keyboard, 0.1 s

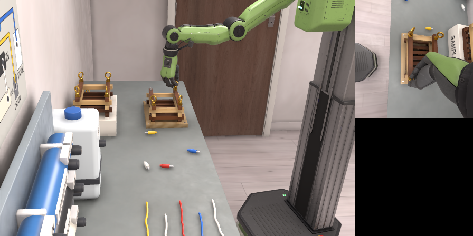R 23 659 1729, 26 81 52, -36 59 -73, 6, tips 15 33 126, 20 52 125, 4 57 127, -10 40 66. Base. Camera 784, 2 43 90, 100 -5 0

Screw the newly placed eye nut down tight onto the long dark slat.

> a1 e12 x6 thumb 0 4 -1 index 0 1 1
